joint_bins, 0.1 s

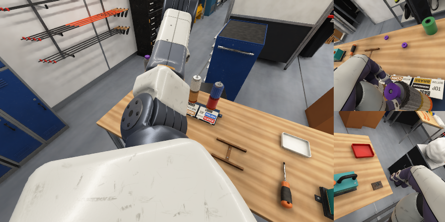R joints 99 32 -66 91 -113 98 -127, 610 -134 455, 0 0 -100, 100 0 0, 96, tips 15 -12 123, 21 106 124, 4 106 125, -13 107 122, -28 104 102. L joints -47 119 -49 43 -162 -104 -168, 252 717 237, 0 -1 -100, 4 100 -1, 14, tips 16 -27 124, 15 -67 125, 6 -45 63, -10 -43 56, -22 -41 51. Torso joints 820. Base. Head 79 49. Camera 65 76 648, 13 64 -76, 98 -20 0

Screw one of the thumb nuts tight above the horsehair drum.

128 128 128 128 128 128 128 255 128 128 128 128 128 128 128 128 128 128 128 128 128 128 128 135 126 122 131 137 132 143 42 128 132 128 128 125 128 128 128 128 128 128 128 128 128 128 128 128 128 128 128 128
